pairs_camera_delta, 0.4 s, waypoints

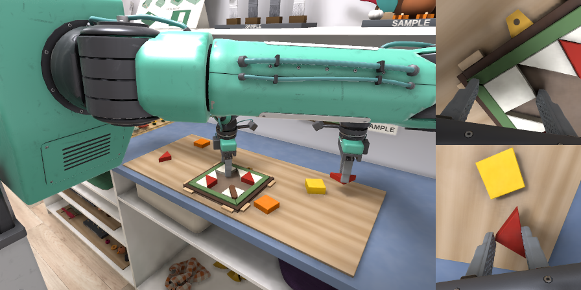R 371 87 788, 3 91 41, 28 -40 87, 35. L 29 72 935, 0 86 51, 12 51 -85, 76. Base. Camera 484, -2 -91 -41

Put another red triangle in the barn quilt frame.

R: position x=-145 y=-16 z=+43 rotation rx=+0.7 ry=+26.1 rz=+12.1 grip=-9 | L: position x=-17 y=-31 z=-5 rotation rx=-6.3 ry=-0.8 rz=-1.6 grip=-1 | base forward=+0 left=+0 turn_left=+0.0
